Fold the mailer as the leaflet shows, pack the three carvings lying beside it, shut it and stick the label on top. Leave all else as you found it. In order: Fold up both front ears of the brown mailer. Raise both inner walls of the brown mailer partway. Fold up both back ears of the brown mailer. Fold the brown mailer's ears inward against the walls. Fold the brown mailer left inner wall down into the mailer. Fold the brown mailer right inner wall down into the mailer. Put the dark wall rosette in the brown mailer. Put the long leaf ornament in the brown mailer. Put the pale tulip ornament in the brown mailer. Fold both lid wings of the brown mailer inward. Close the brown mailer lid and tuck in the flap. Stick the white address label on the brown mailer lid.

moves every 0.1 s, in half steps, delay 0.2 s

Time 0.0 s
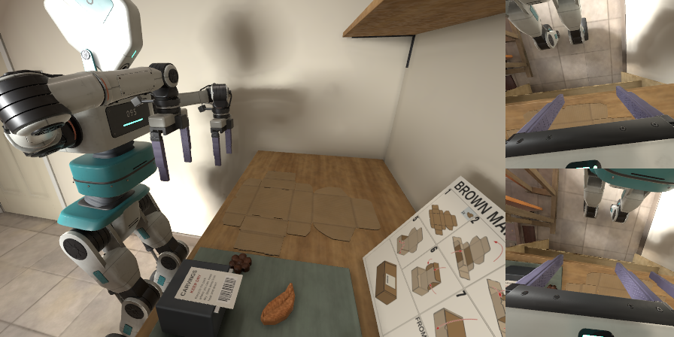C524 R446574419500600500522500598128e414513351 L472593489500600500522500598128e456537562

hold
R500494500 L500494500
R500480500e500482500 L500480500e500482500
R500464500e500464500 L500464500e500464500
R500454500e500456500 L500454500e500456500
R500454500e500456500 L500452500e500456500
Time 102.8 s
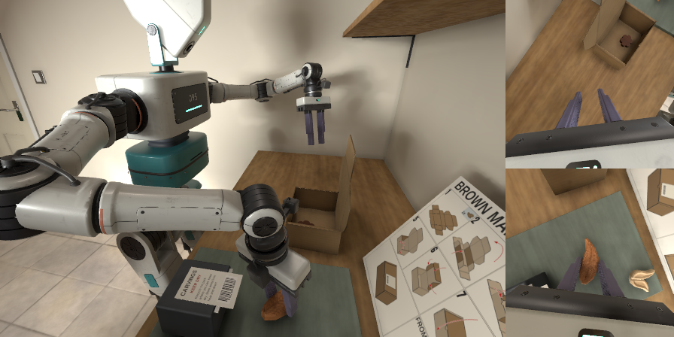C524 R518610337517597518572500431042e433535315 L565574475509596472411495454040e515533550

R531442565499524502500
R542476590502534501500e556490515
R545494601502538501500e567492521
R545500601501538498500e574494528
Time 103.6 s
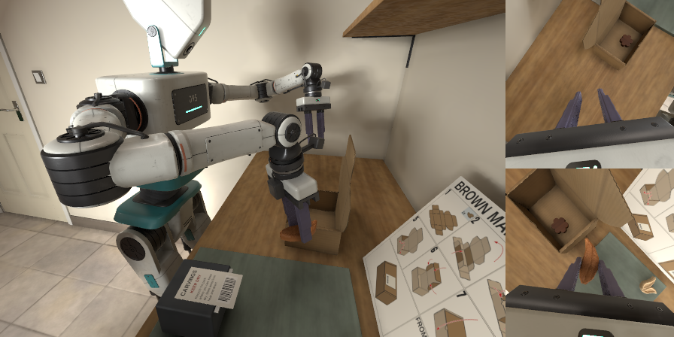C524 R533593370522597509537500407042e453529322 L565574475509596472411495454040e515534550

R545498601501540498500
R543500600501538498500
R545500601501538498500
R545500601500538500500
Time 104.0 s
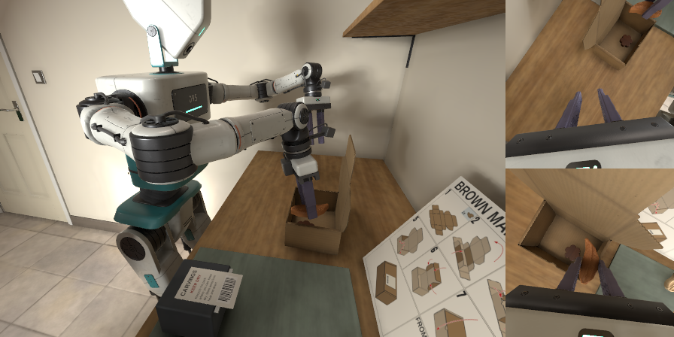C524 R543593393524597502508500400042e472528336 L565573475509596472411495454040e515533550

R543500600500538500500
R540500593501536498500
R524498558501522498500
hold
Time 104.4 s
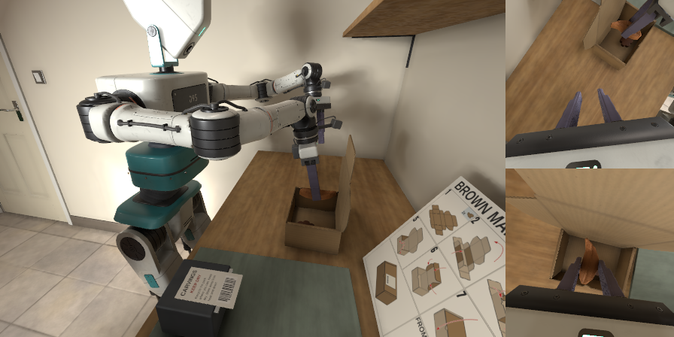C524 R553593414523597495479500402042e488528358 L565574475509596472411495454040e515533550

hold
R499500497
R502508501
R502542501
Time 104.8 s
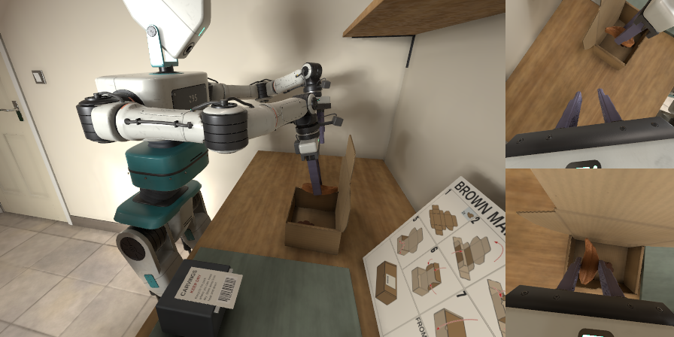C524 R555593419523597494473500404042e491528366 L564573475509596472411495454040e515533550

R500578500
R498594499
R500590500
R500562500
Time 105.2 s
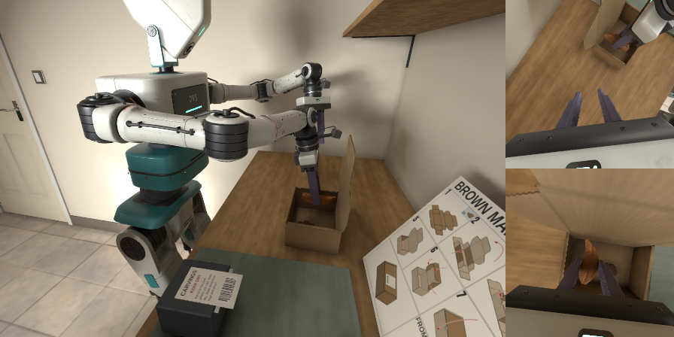C524 R555604419523597494473500404042e491532366 L565574475509596472411495454040e515533550

R500534500
R500522500
R500520500500500500510
R500512500500500500509
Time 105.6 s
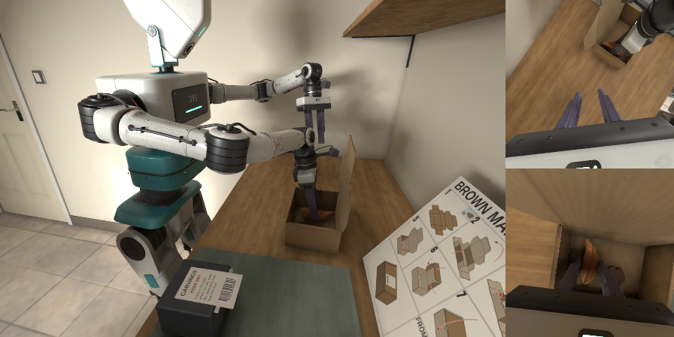C524 R555617419523597494473500404042e491540367 L565573475509596472411495454040e515533550

hold
R500500500
hold
hold
